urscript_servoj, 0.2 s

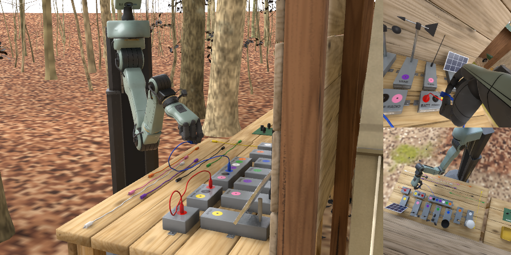R joints -13 29 119 16 -109 -1, 608 212 215, -2 15 -99, 88 46 6, 1, tips 23 40 129, 25 67 131, 8 54 76, -14 51 68. Torso joints 588. Base. Camera 2086 -21 625, -96 15 -23, 16 99 -2
servoj([-0.2353, 0.5020, 2.0754, 0.2844, -1.8952, -0.0159])
rq_move(253)
set_thumb([0.023, 0.040, 0.129])
set_index([0.025, 0.067, 0.131])
set_middle([0.008, 0.054, 0.076])
set_ring([-0.014, 0.051, 0.068])
set_torso([0.588])
set_base([0.000, 0.000, 0.0000])

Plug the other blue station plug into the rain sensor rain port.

servoj([-0.2542, 0.5030, 2.0835, 0.3931, -1.8901, -0.1844])
rq_move(255)
set_thumb([0.024, 0.049, 0.125])
set_index([0.026, 0.059, 0.126])
set_ring([-0.014, 0.050, 0.068])
